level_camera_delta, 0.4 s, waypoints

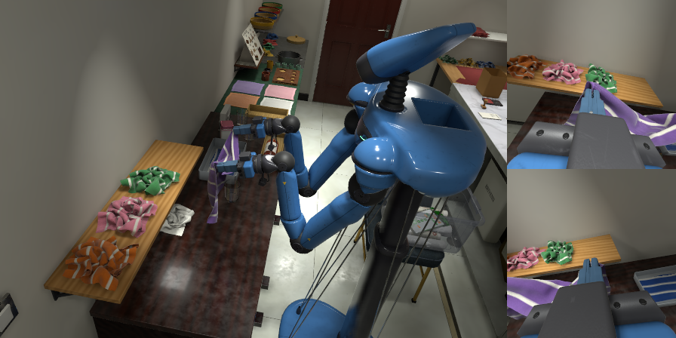R -11 775 1381, -95 28 17, 17 0 98, 2. L -56 774 1109, -95 27 16, 17 0 99, 2. Base. Camera 1247, 4 57 82, 100 -7 0

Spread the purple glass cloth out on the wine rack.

R499501498500500499499 L499501496500500499498 B500500500
